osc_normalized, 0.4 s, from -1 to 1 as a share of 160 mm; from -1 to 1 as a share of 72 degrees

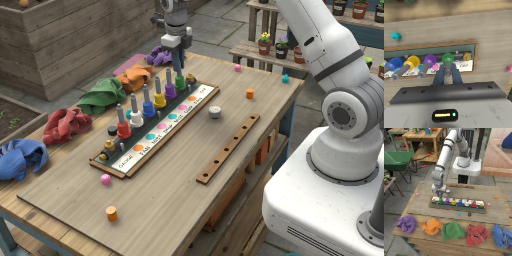R 660 -112 138, 0 0 -100, 11 -99 0, 17. Base. Camera -104 746 752, 51 -61 -61, -78 -62 -4

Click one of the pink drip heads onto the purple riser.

[0.000, 0.000, 0.000, 0.000, 0.000, 0.000, 0.38, 0.000, 0.000, 0.000]
